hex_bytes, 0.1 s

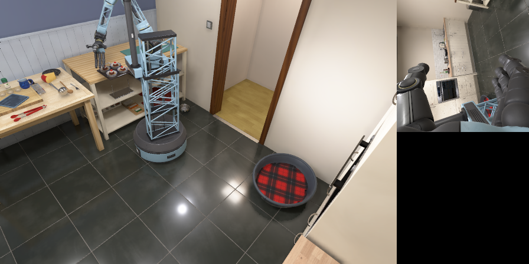R -802 909 1916, 14 34 -93, -7 94 33, 150, tips 0 -88 176, 30 86 178, 0 86 178, -30 85 178. Base. Camera 2085, 4 66 75, 100 -5 0

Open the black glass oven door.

81079C86589381B814037800800800800800800800800800800800800800800800
